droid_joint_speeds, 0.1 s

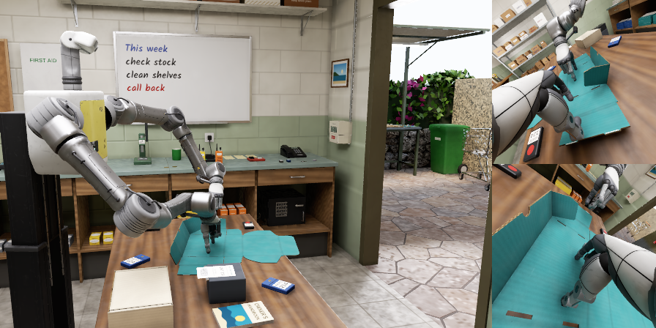R joints 42 19 -72 93 46 -49 -6, 513 110 17, 5 0 -100, 14 99 1, 58, tips 10 0 134, 16 101 135, 7 47 80, -11 44 71. L joints 55 73 -112 82 1 45 49, 493 369 66, -6 -23 -97, -20 96 -21, 23, tips 15 -23 122, 17 -78 124, 7 -47 80, -11 -43 71. Torso joints 865. Base. Camera 689 -1428 619, -2 98 -17, 100 2 0

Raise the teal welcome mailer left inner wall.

[0.00, 0.00, 0.00, 0.00, 0.00, 0.00, 0.00, 0.59, 0.000, 0.000, 0.000, 0.000, 0.000, 0.000, 0.000, 0.000, 0.000, 0.000, 0.000, 0.000, -0.20, -0.08, 0.11, -0.39, -0.03, 0.42, -0.56, 0.77, 0.000, 0.000, 0.000, 0.000, 0.000, 0.000, 0.000, 0.000, 0.000, 0.000, 0.000, 0.000, 0.000, 0.000, 0.000, 0.00]
